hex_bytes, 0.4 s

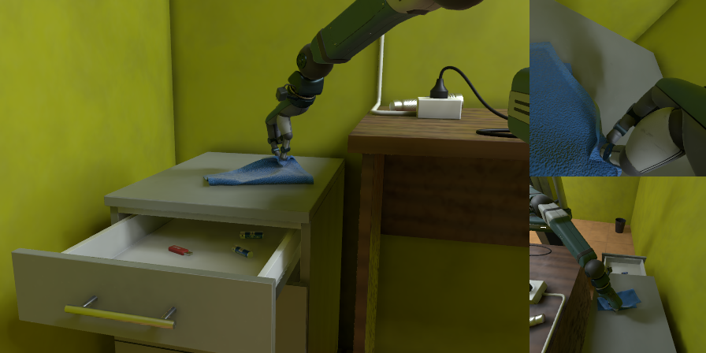R 38 197 1118, 4 100 -1, -56 3 83, 0, tips 16 38 123, 17 55 124, 7 45 63. Camera 361, 0 22 98, 100 0 0

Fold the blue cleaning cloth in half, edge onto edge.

7C26DF8128D27FB811FFF800800800800800800800800800
